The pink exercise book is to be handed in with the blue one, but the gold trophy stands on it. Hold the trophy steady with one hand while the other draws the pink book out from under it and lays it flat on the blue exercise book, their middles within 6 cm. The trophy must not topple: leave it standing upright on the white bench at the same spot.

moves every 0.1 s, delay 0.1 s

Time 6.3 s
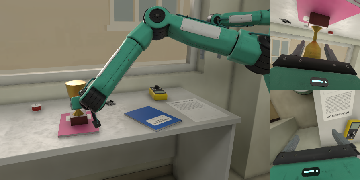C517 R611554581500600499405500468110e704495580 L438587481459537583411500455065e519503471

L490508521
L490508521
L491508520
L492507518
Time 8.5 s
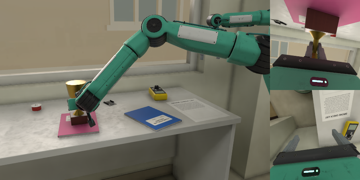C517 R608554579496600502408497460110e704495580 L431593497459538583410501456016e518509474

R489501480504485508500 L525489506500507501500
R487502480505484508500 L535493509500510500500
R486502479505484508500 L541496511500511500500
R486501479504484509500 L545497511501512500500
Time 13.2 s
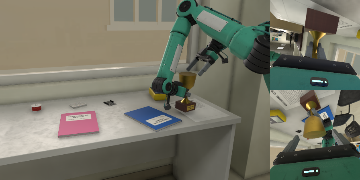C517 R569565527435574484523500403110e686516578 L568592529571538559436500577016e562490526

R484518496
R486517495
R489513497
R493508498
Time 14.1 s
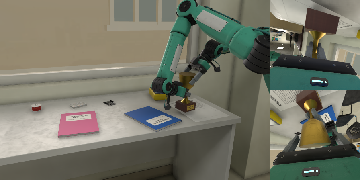C517 R561574525435574485523500403110e679521575 L568592529571538559436500577016e562490526

R501499499500500500460
R502499498500499501460
R502499499500500501490
R502499499500500500490
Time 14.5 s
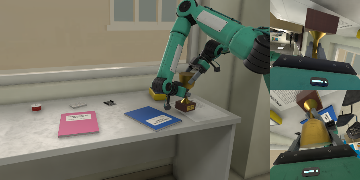C517 R561574525435574485523500403087e679521575 L568592529571538559436499577016e562490526

R501499499500500500490
hold
hold
hold
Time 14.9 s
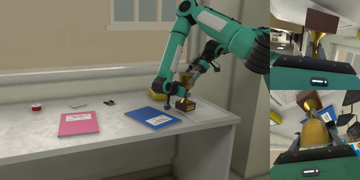C517 R561574526435574485522500403087e679521575 L568592529571538559436499577016e562490526

hold
hold
L501499500499500499535
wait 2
R502497499 L502499499500500500500
hold
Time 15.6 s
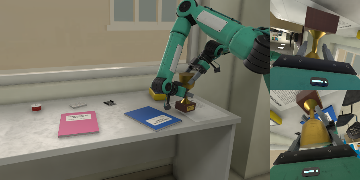C517 R561574525435574485523500403087e679522575 L568592529571538559436501577051e562490526

hold
L498497497
L494495494
L488492489
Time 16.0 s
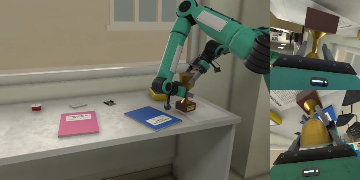C517 R561574525435574485522500403087e679522575 L567592528571538559436500577051e562490526

L481488482
L474487478500500501500
L470487477500500503500
L464492478500500507497
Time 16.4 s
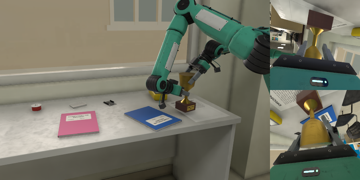C517 R561574525435574485522500403087e679522575 L559588522571538559436500577051e558489522

L457498481501501511500
L451503484501501515495
L448507485501501518500
L447508486501501519495
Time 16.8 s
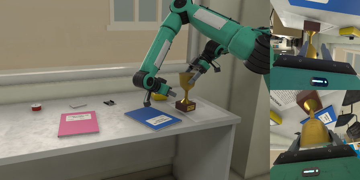C517 R561574525435574485522500403087e679522575 L540587514565548559438490577042e552489517

L446509485500501520500
L445508485500501520494
L444508486501500520500
L444508486501500520494
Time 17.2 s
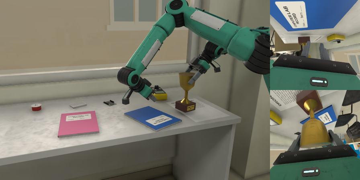C517 R561574525435574485522500403087e679522575 L517591508551564558445472579031e546492513

L444508486501500521500
L444507486501501521495
L445506486500501520500
L444506486500500520494
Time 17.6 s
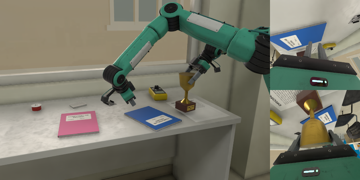C517 R561574525435574485522500403087e679522575 L492595502531575559456456579020e538496507

L444507486501500520500
L444506486501500520495
L443506486501500521500
L445506486501500519500
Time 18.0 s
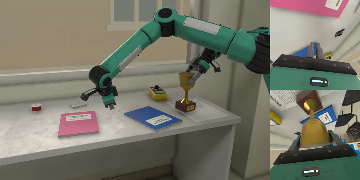C517 R561574525435574485522500403087e679521575 L465598495507580559473444579009e529504497

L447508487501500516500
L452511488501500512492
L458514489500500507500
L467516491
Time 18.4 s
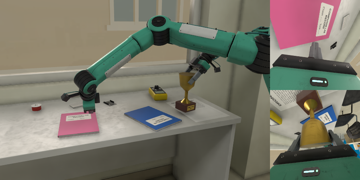C517 R561574525435574485522500403087e679521575 L445602491492580560485439578000e523511489

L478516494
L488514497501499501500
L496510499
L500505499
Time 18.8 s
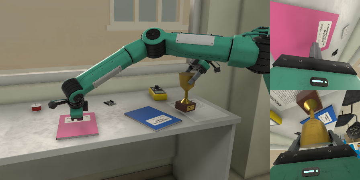C517 R561574525435574485522500403087e679521575 L434610488491579560486439578000e518523480

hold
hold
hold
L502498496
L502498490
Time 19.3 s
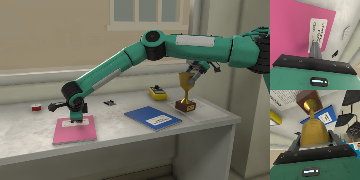C517 R561574525435574485522500403087e679522575 L433611488490579560486439578000e518524480

L502497482
L501497477
L502497474500500501500
L502498475
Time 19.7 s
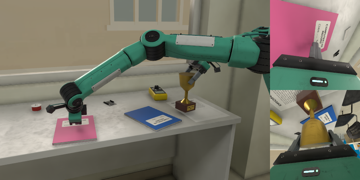C517 R561574525435574485522500403087e679522575 L433610481490579560486439578000e517524477

L502498481
L501498487
L501497494
L502498497
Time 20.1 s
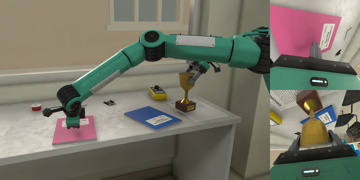C517 R561574525435574485522500403087e679522575 L434610473489579560487439578000e516524472

L502498499501500500500
hold
hold
L502500500
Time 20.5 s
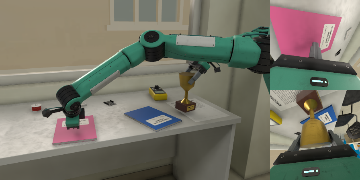C517 R561574525435574485522500403087e679522575 L434610472489579561487438578000e516524472

L502501500
L501502499
L501502499
L502502499
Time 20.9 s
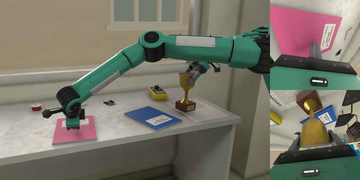C517 R561574525435574485522500403087e679522575 L434611472489579561487438578000e515525471

L502501499
L503501496
L504502492
L506502486
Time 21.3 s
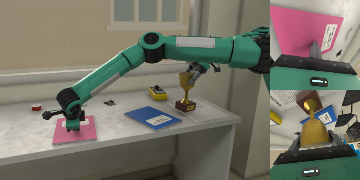C517 R561574525435574485522500403087e679522575 L434613471489579561486438577000e515525471

L508503480
L509503477
L510503473
L510503473
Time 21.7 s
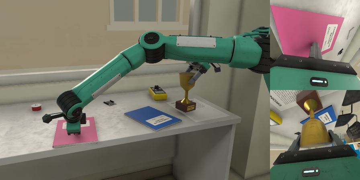C517 R561574525434574485522500403087e679522575 L436613465489578562487438577000e515525468

L509503476
L508503481
L506503486
hold
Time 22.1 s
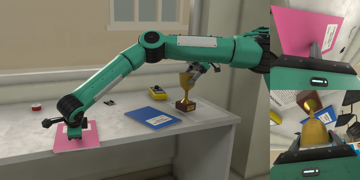C517 R561574525435574485523500403087e679522575 L439613457489578562487437577000e514524465

L502503495
hold
hold
L502499496
L502494496
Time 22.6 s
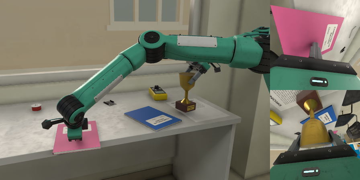C517 R561574525435574485522500403087e679522575 L440613455489578562487437577000e514524464

L503489496502499501500
L506485492505497503500
L508488484509495505500
R502498499 L510493480512494506500
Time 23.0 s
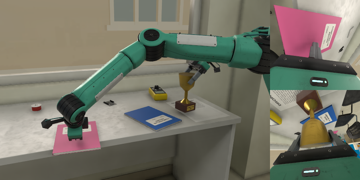C517 R561574525435574485522500403087e680522575 L441609452485575565486434574000e514520462

L511497477514493506500
L511498476514492506500
L511497476515492506500
L512497476515493506500
